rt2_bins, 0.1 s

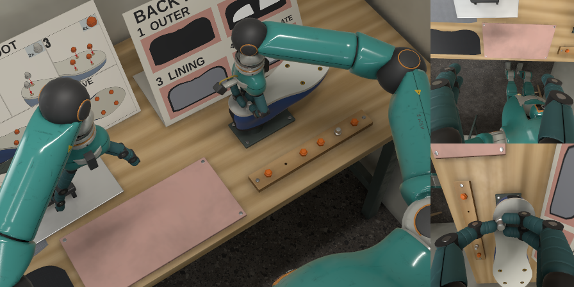R 567 -164 140, 0 0 -100, 100 3 0, 7, tips 0 -16 129, 12 8 131, -12 8 131. L 455 224 357, 0 0 -100, 0 -100 0, 126, tips 0 75 145, 12 -74 147, -12 -74 147. Base. Camera -151 303 1386, 46 -24 -85, -52 -86 -4

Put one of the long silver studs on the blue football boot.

0 128 128 128 128 128 84 255 128 128 128 128 128 128 128 128 128 128 128 128 128 128 128 0 128 128 128 128 128 128 128 128 128 128 128 128
